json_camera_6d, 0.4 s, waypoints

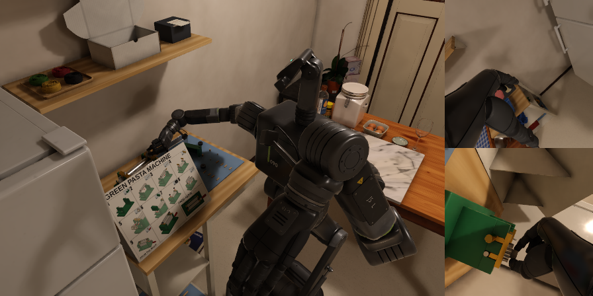R -346 17 1538, -88 48 2, 31 58 -75, 6, tips 15 30 125, 16 59 126, 6 44 74, -10 40 66, -21 39 59. L 65 191 519, 2 80 61, 77 -40 50, 96, tips 15 12 123, 21 -106 124, 4 -106 125, -13 -107 122, -28 -104 102. Base. Camera 1090, -2 -79 -61
{"right": {"position": [-0.346, 0.017, 1.538], "rotation": [0.374, 0.654, 0.658, 0.307, 0.582, -0.753], "gripper": 0.006, "thumb": [0.015, 0.030, 0.125], "index": [0.016, 0.059, 0.126], "middle": [0.006, 0.044, 0.074], "ring": [-0.010, 0.040, 0.066], "little": [-0.021, 0.039, 0.059]}, "left": {"position": [0.065, 0.191, 0.519], "rotation": [-0.634, -0.459, 0.622, 0.773, -0.396, 0.496], "gripper": 0.096, "thumb": [0.015, 0.012, 0.123], "index": [0.021, -0.106, 0.124], "middle": [0.004, -0.106, 0.125], "ring": [-0.013, -0.107, 0.122], "little": [-0.028, -0.104, 0.102]}, "base": [0.000, 0.000, 0.000]}

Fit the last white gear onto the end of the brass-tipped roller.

{"right": {"position": [-0.346, 0.014, 1.535], "rotation": [0.367, 0.666, 0.649, 0.306, 0.573, -0.760], "gripper": 0.000, "thumb": [0.016, 0.041, 0.121], "index": [0.017, 0.049, 0.122], "middle": [0.006, 0.044, 0.069], "ring": [-0.010, 0.040, 0.061], "little": [-0.020, 0.039, 0.056]}, "left": {"position": [0.065, 0.191, 0.519], "rotation": [-0.635, -0.463, 0.619, 0.773, -0.396, 0.496], "gripper": 0.096, "thumb": [0.015, 0.012, 0.123], "index": [0.021, -0.106, 0.124], "middle": [0.004, -0.106, 0.125], "ring": [-0.013, -0.107, 0.122], "little": [-0.028, -0.104, 0.102]}, "base": [0.000, 0.000, 0.000]}
